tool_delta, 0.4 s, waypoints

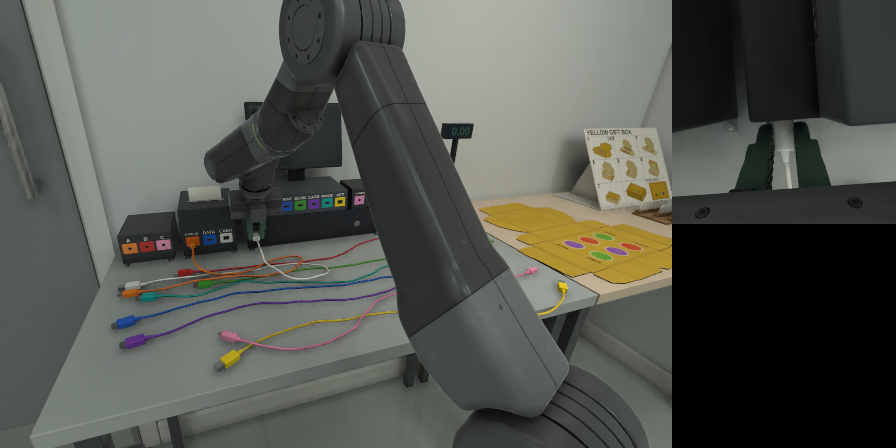R -182 347 753, -12 94 33, 94 0 35, 15. Base. Camera 1195, 1 39 92, 100 -3 0

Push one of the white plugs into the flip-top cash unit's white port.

R500500499500500501515 B499500500
